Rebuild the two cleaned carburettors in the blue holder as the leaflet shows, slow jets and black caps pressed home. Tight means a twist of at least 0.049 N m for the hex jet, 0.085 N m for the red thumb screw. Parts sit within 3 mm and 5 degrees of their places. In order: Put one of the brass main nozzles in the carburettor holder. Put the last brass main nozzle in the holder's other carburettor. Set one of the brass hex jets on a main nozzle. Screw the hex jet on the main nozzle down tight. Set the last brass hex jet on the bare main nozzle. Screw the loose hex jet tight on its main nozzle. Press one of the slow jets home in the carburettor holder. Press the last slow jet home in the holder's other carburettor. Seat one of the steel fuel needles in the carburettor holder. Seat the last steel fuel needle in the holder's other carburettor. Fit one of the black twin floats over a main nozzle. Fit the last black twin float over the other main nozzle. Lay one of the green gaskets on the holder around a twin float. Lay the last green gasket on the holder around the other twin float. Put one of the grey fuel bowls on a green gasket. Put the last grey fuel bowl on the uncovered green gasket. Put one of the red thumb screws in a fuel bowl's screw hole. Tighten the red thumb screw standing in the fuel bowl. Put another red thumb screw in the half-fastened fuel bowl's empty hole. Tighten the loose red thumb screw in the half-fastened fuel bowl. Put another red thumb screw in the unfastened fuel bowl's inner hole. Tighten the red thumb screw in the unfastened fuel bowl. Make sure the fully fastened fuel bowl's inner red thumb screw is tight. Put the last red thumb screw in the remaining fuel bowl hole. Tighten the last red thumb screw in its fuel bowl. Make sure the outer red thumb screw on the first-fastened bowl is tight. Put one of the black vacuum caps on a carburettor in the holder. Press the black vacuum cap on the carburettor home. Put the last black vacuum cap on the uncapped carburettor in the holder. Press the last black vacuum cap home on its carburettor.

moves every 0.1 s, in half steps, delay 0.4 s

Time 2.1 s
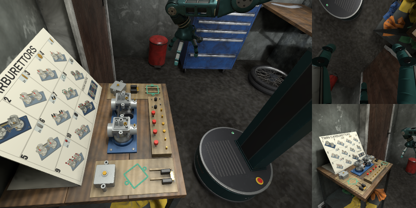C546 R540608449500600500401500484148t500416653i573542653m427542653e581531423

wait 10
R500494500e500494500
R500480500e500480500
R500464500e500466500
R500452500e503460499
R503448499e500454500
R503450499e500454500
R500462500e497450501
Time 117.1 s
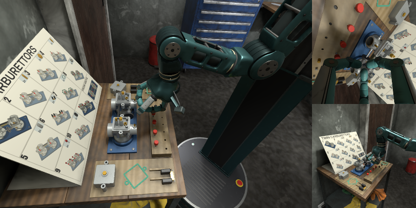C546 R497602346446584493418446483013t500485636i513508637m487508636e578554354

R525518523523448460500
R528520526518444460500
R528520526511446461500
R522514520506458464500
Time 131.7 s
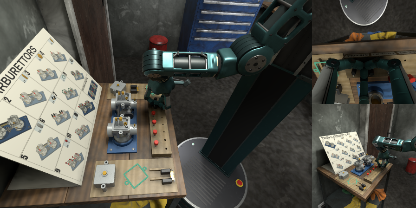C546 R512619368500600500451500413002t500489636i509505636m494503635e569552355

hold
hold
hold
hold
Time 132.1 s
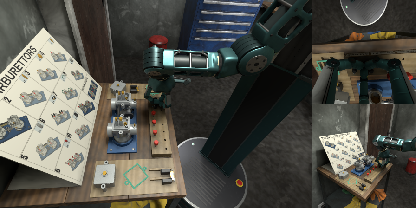C546 R512618369500600500452500413002t500489636i509505636m494503635e569552355

Rm501500500
Ri499499499
R498498499501500503500i499499500
R500490500501500513500m500500501
R503480499502504527500i499499500
R503474493502518533500
R496470483497534535500t500500499
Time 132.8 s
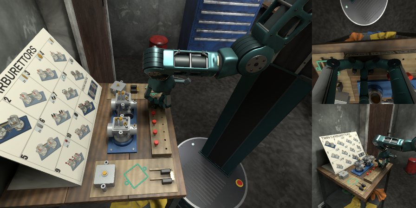C546 R512618369500600500451500413002t500489636i510506636m494503635e569552355

R488470476488552540500
R482472469480568546500
R478476463466582542500t500501500
R474480457452590535500
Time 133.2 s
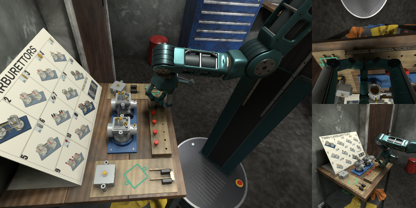C546 R511614368482598502445492417003t500489636i510506637m494504636e579555355

R472480457443594525500
R472480457438594516500
R470480456436592503500
R468480457438592488500
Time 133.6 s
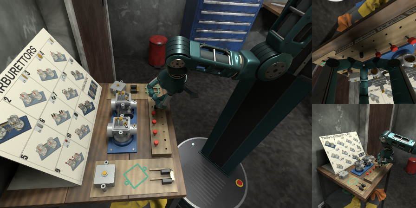C546 R507608361455589502420460456003t500489636i510506637m494504636e585556356

R464480455441594474500
R464480455446596468500
R466480456455598463500
R467480454462602461500
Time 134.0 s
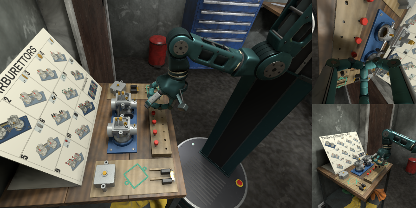C546 R501604351448585498419451532003t500489636i510506637m494504636e581555357

R467480452468604461500
R468480455476604462500
R473482461488590465500
R478486468496574468500
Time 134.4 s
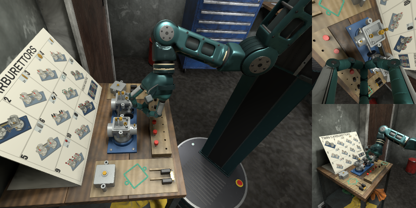C546 R494600342467594497455487589003t500489636i510506637m494504636e570552357

R486490477499554476500
R491494486500538485500
R497498492500520494500
R499498497
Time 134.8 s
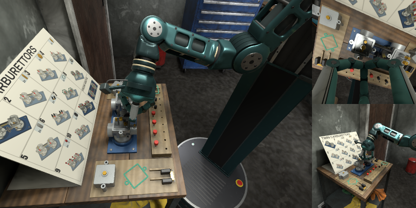C546 R489597334490600499520503598003t500489636i510506637m494504636e562549354

hold
hold
hold
hold
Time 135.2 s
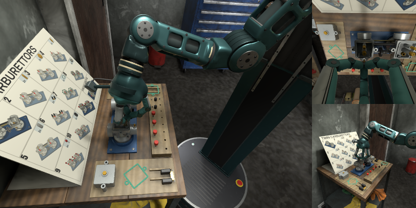C546 R487596331500600500543500590003t500489636i510506637m494504636e560548353

hold
R491514501
R484528502
R487532501500502500500
R494526500
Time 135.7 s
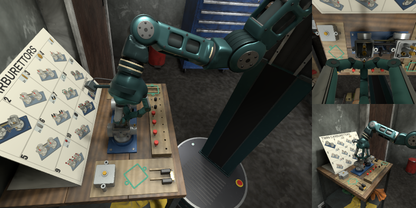C546 R487596331500600500543500590003t500489636i510506637m494504636e560548353

R498516499
hold
hold
hold
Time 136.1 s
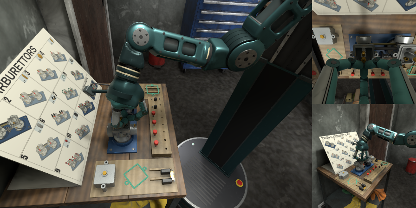C546 R485601331500600500543500590003t500489636i510506637m494504636e558547353

hold
R500500500500490500500
R500500500500482500500
R498500499500484500500
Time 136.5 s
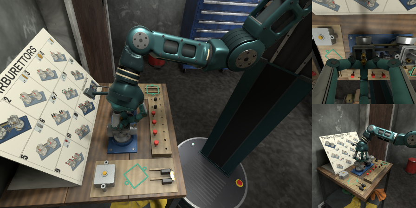C546 R485602331500600500543500590003t500489636i510506636m494504636e558547353

hold
R500500500
hold
hold
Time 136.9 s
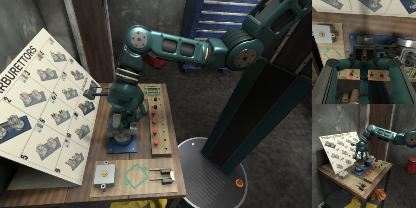C546 R485602331500600500535500594003t500489636i510506637m494504636e557547353

R503500499500522500500
R503500499500538500500
R503500499500530500500
R501500498500512500500
hold
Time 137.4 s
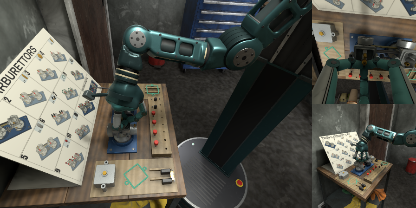C546 R485602331500600500539500592003t500489636i510506637m494504636e558547353

hold
hold
hold
Rt500500501i499500500
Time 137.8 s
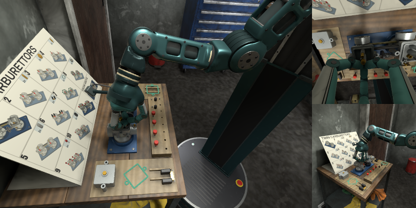C546 R485602331500600500552500586003t500489636i510506637m494504636e560548353

Rt500499500i501501500m499501500
Rt500498500i502501500m498501500
Rt500497500i503501500m497502500
Rt500497500i503502500
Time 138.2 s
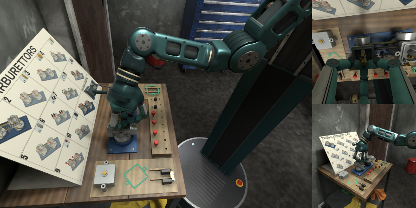C546 R485602331500600500551500586003t500489637i510506637m494504636e560548353

Rm498501500
Rt500498500
R500494500t500499500i502501500
R499484502
